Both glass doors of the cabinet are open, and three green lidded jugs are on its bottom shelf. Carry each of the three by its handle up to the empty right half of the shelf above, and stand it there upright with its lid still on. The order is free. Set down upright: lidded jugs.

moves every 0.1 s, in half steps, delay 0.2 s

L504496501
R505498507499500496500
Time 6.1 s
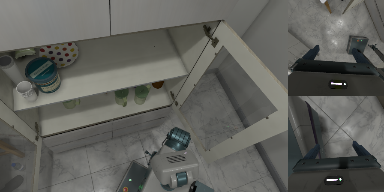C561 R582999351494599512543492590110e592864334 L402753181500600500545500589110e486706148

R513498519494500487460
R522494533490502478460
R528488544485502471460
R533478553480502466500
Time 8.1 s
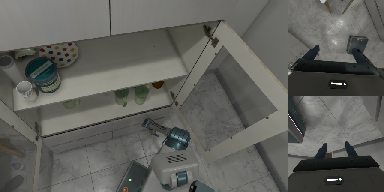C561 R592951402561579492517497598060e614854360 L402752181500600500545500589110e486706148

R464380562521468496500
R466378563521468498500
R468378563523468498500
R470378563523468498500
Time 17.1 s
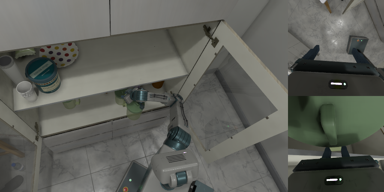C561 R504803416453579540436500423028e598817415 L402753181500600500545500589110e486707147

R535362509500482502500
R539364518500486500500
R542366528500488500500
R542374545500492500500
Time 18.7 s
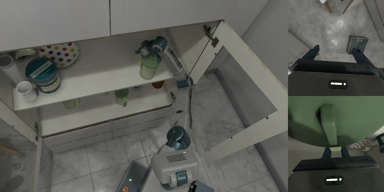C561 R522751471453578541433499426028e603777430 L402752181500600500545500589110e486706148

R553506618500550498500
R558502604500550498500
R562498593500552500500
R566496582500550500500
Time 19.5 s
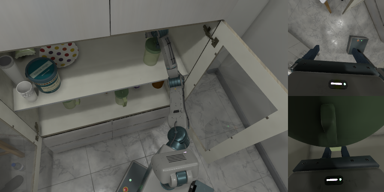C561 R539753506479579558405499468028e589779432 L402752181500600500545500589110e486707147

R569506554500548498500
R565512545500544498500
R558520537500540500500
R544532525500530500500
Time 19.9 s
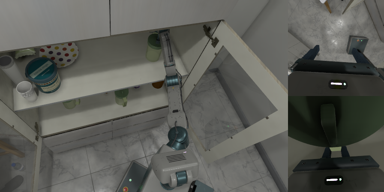C561 R552753519499579561400499500028e583777432 L402752181500600500545500589110e486707147

R530538516500520500500
R517528507
R508512501500506500500
R505500497500502500500
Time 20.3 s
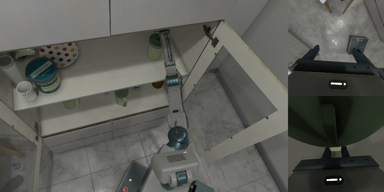C561 R559758523509579561401499516028e584777432 L402752181500600500545500589110e486707147

hold
hold
hold
R503502496
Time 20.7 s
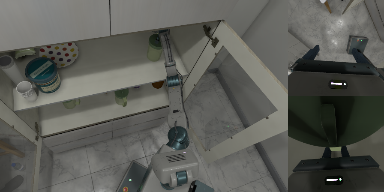C561 R560760524511579561402500518028e585778432 L402752181500600500545500589110e486707147

R502508498
R500510498
R501512496
R501510496
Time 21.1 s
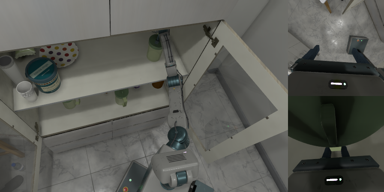C561 R560761524511579561402500518028e586778432 L402752181500600500545500589110e486707147

R500496498
hold
hold
R502496498
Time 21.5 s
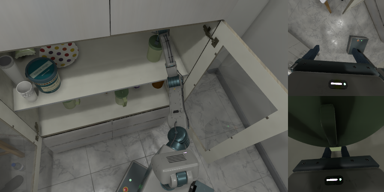C561 R560762524511579561402500518028e587779432 L402752181500600500545500589110e486707147

hold
hold
R503496496500500500522
hold
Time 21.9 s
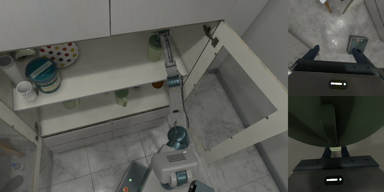C561 R560762524511579561402500518028e587779432 L402752181500600500545500589110e486707147

hold
hold
hold
hold
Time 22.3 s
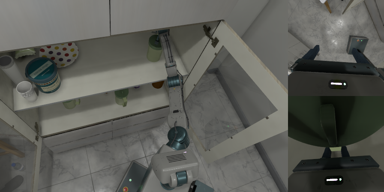C561 R560762524511579561402500518036e587779432 L402752181500600500545500589110e486707147

R501494494
R499478482
R496456467
R488434457503496507500
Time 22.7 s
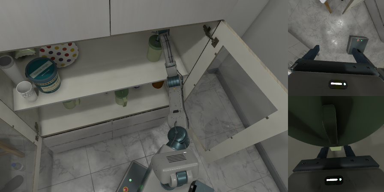C561 R560762524511579561402500518050e587779432 L402752181500600500545500589110e486707147

R478420457507492516500
R469424472511490527500
R462438487513488537500
R456452496514488543500
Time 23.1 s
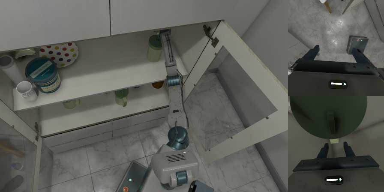C561 R557751517505578563401494515050e585777432 L402752181500600500545500589110e486707147

R452462495513490547500
R447466488511492549500
R441466477507494550500
R436470463503498551500
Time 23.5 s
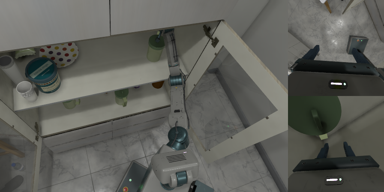C561 R549743516482571568405469508050e589775432 L402752181500600500545500589110e486707147

R428474450497500550515
R421486434491504549500
R415498421485506548500
R412516406480510543500
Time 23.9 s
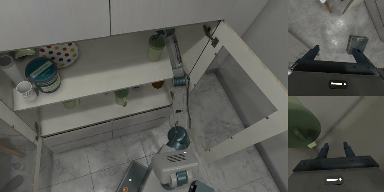C561 R538739510462562569418443507050e596775431 L402752181500600500545500589110e486707147

R414530394476514540500
R418544387473516534500
R425554382472518531500
R435564382472520527500
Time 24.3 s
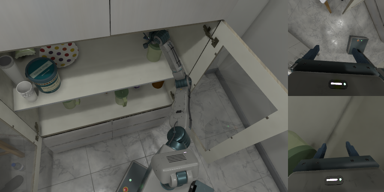C561 R525741497452559565434427517065e601777430 L402752181500600500545500589110e486706148

R443570379471522525500
R454574379471522523500
R462576377471524523500
R470578376471524523500
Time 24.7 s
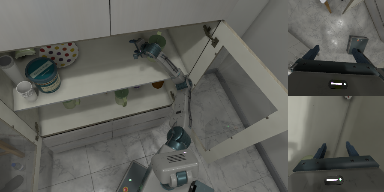C561 R511752474450561562452421539065e603781429 L402752181500600500545500589110e486706148

R479580376469526523500
R487580375467526522500
R493578377465526524500
R498574380465526524500
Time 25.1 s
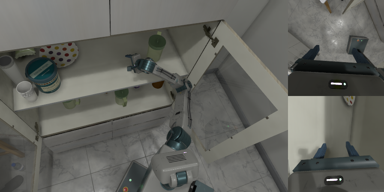C561 R506764456450563559468423555065e604786428 L402752181500600500545500589110e486706148

R503570385463526524500
R506564393459524521500
R506558403458522519500
R502550413456518516500
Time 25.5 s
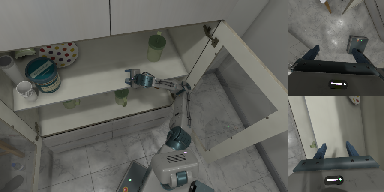C561 R505779433449568553491435575065e604792426 L402752181500600500545500589110e486706148

R500542423455516514500
R496532434451512511500
R493524442449510509500
R489514451449508509500
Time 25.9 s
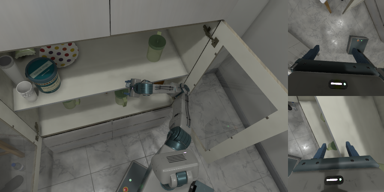C561 R505787418447575540506456590065e603797425 L402752181500600500545500589110e486706148

R485506459449506509500
R482498466452506507500
R483496470452508507500
R485502473454516506500
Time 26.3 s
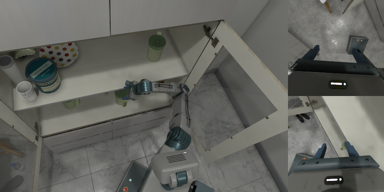C561 R503790410445581519512485598065e603797425 L402752181500600500545500589110e486706148

R490516476459524502500
R500540480469534500500
R505562485482542499500
R509584496492548499500
